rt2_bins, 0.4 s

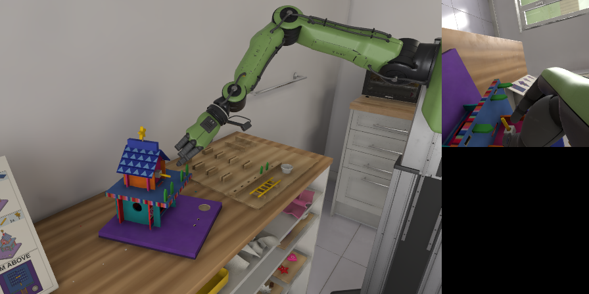R 550 -564 1066, 29 -56 -78, 92 40 6, 8, tips 15 30 124, 15 63 126, 6 43 74, -10 40 66. Base. Camera 1118 -23 1439, -74 -54 -39, -60 80 3

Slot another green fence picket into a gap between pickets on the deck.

0 131 128 132 129 126 129 233 128 128 128 128 128 128 128 128 128 128 128 128 128 128 128
